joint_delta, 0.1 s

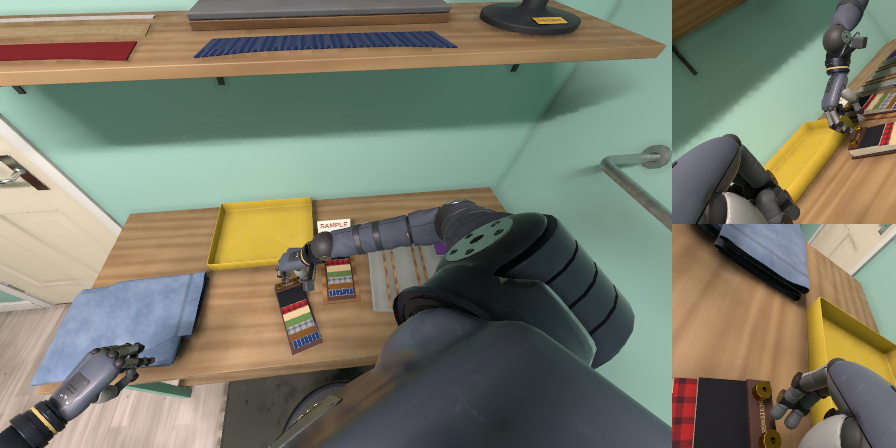R joints 26 48 -65 95 36 -32 17, 461 -196 60, 0 -1 -100, 81 59 -1, 28, tips 15 26 124, 24 69 125, 6 69 125, -10 40 66, -21 39 60. L joints 6 47 -25 97 110 -48 -79, 451 175 190, 18 -46 -87, -30 81 -49, 0, tips 21 -44 80, 18 -48 125, 6 -44 75, -10 -40 66, -22 -38 60. Torso joints 872. Base. Head -42 52. Camera 106 -52 796, 46 -41 -79, -67 -74 0

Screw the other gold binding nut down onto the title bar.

R608523369464702576295501t500500500i500500500m500500500l500500500 L499501500502500501501500t500500500i500500500m500500500r500501501l500500500 B500500500
